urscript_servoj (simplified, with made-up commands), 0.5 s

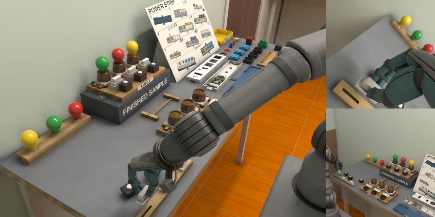R joints -52 12 0 108 -43 44 79, 397 308 68, 0 0 -100, 100 0 0, 7, tips 13 28 104, 21 48 105, 7 48 105. Torso joints 411. Base. Camera 119 680 578, 44 -71 -54, -85 -53 0
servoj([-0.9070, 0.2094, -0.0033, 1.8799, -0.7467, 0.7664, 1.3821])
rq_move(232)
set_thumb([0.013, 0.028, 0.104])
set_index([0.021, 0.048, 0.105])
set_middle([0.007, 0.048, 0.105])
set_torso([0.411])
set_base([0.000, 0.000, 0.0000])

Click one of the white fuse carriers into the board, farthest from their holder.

servoj([-0.6405, 0.1519, -0.0919, 1.8457, -0.5355, 0.6315, 0.9103])
rq_move(255)
set_thumb([0.016, 0.053, 0.093])
set_index([0.018, 0.037, 0.101])
set_middle([0.005, 0.036, 0.099])
